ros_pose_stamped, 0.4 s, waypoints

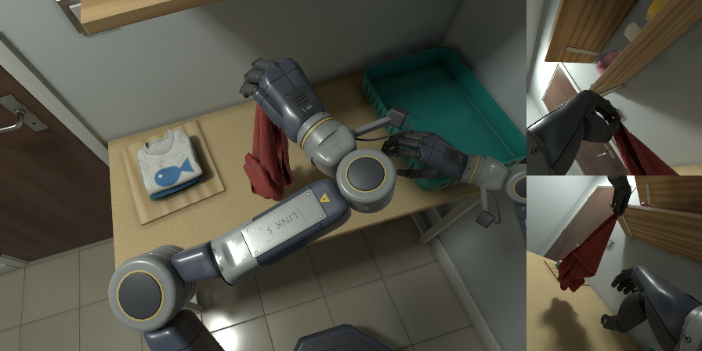R 526 -199 1032, 48 52 -70, 48 51 71, 56, tips 15 11 124, 21 83 125, 3 83 125, -13 83 121, -28 85 109. L 607 55 1292, 74 27 -61, -58 -20 -79, 0, tips 16 -47 121, 21 -59 126, 4 -57 125, -12 -53 121, -27 -55 109. Base. Camera 243 125 1687, 46 -5 -88, -26 -96 -9
right_pose: {position: {x: 0.5264, y: -0.1990, z: 1.0316}, orientation: {x: 0.339, y: 0.859, z: 0.359, w: 0.137}}
right_gripper: {position: 0.0562}
right_thumb: {thumb_x: 0.0146, thumb_y: 0.0113, thumb_z: 0.1241}
right_index: {index_x: 0.0214, index_y: 0.0825, index_z: 0.1250}
right_middle: {middle_x: 0.0035, middle_y: 0.0826, middle_z: 0.1250}
right_ring: {ring_x: -0.0127, ring_y: 0.0828, ring_z: 0.1212}
right_little: {little_x: -0.0279, little_y: 0.0850, little_z: 0.1093}
left_pose: {position: {x: 0.6074, y: 0.0546, z: 1.2918}, orientation: {x: -0.733, y: 0.519, z: -0.251, w: 0.361}}
left_gripper: {position: 0.0000}
left_thumb: {thumb_x: 0.0155, thumb_y: -0.0473, thumb_z: 0.1213}
left_index: {index_x: 0.0214, index_y: -0.0595, index_z: 0.1256}
left_middle: {middle_x: 0.0044, middle_y: -0.0572, middle_z: 0.1249}
left_ring: {ring_x: -0.0124, ring_y: -0.0530, ring_z: 0.1214}
left_little: {little_x: -0.0274, little_y: -0.0549, little_z: 0.1092}
base: {forward: 0.0000, left: 0.0000, turn_left: 0.000}

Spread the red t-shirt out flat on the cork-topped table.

right_pose: {position: {x: 0.5197, y: -0.1893, z: 1.0337}, orientation: {x: 0.387, y: 0.827, z: 0.386, w: 0.130}}
right_gripper: {position: 0.0556}
right_thumb: {thumb_x: 0.0147, thumb_y: 0.0116, thumb_z: 0.1241}
right_index: {index_x: 0.0214, index_y: 0.0815, index_z: 0.1250}
right_middle: {middle_x: 0.0045, middle_y: 0.0816, middle_z: 0.1250}
right_ring: {ring_x: -0.0127, ring_y: 0.0830, ring_z: 0.1212}
right_little: {little_x: -0.0279, little_y: 0.0840, little_z: 0.1093}
left_pose: {position: {x: 0.6073, y: 0.0546, z: 1.2920}, orientation: {x: -0.733, y: 0.519, z: -0.251, w: 0.361}}
left_gripper: {position: 0.0004}
left_thumb: {thumb_x: 0.0180, thumb_y: -0.0628, thumb_z: 0.1140}
left_index: {index_x: 0.0197, index_y: -0.0453, index_z: 0.1203}
left_middle: {middle_x: 0.0046, middle_y: -0.0519, middle_z: 0.1227}
left_ring: {ring_x: -0.0124, ring_y: -0.0529, ring_z: 0.1214}
left_little: {little_x: -0.0274, little_y: -0.0548, little_z: 0.1092}
